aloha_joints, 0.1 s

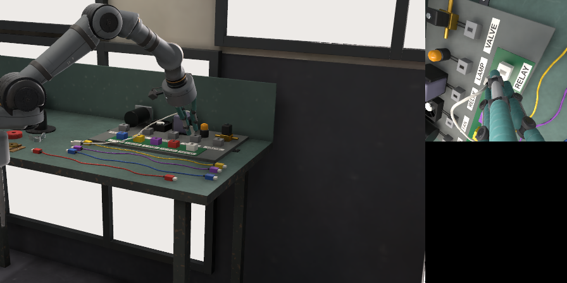R joints 61 -31 45 80 19 37 -32, 664 -358 95, 50 0 -86, -42 -87 -25, 17. Torso joints 746. Base. Camera -859 -1101 555, 88 38 -29, 41 -91 3
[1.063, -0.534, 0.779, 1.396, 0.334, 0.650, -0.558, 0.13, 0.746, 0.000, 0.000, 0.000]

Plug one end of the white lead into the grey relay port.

[1.009, -0.510, 0.757, 1.381, 0.280, 0.676, -0.486, 0.00, 0.746, 0.000, 0.000, 0.000]
